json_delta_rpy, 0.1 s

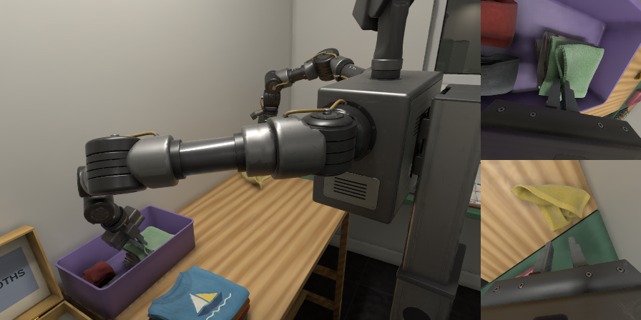R 650 -398 186, 13 -4 -99, 96 -24 14, 31. L 577 377 91, 3 -47 -88, 8 -88 47, 5. Base. Camera -161 784 662, 59 -71 -37, -78 -63 -4

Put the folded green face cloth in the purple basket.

{"left": {"position": {"x": 0.0, "y": 1.5, "z": -0.7}, "rotation": {"roll": -1.7, "pitch": -0.1, "yaw": 0.0}}}
